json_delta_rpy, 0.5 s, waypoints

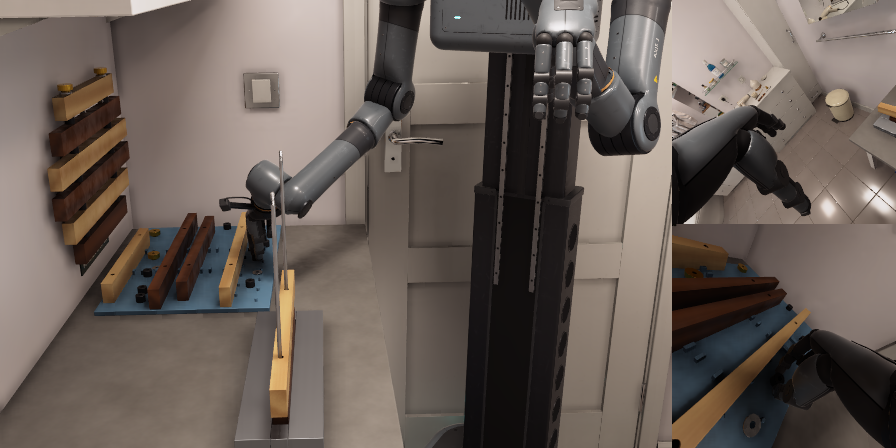R 249 -477 35, -3 -2 -100, -71 -71 3, 4, tips 17 32 123, 25 61 124, 6 44 68, -13 41 60. L 509 216 464, 0 0 -100, -94 -33 0, 96, tips 17 13 122, 29 -106 123, 6 -107 125, -18 -107 121. Camera 1424 490 627, -79 -51 -33, -54 84 -2

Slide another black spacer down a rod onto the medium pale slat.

{"right": {"position": {"x": 52.4, "y": 24.0, "z": 77.0}, "rotation": {"roll": 0.0, "pitch": -0.2, "yaw": 8.5}, "grip": 0.00, "thumb": {"thumb_x": 1.3, "thumb_y": 5.4, "thumb_z": -1.6}, "index": {"index_x": 0.1, "index_y": -5.3, "index_z": -1.5}, "middle": {"middle_x": 0.0, "middle_y": 0.0, "middle_z": -0.6}, "ring": {"ring_x": 0.1, "ring_y": -0.1, "ring_z": 0.0}}, "left": {"position": {"x": -0.3, "y": 0.1, "z": 0.1}}}
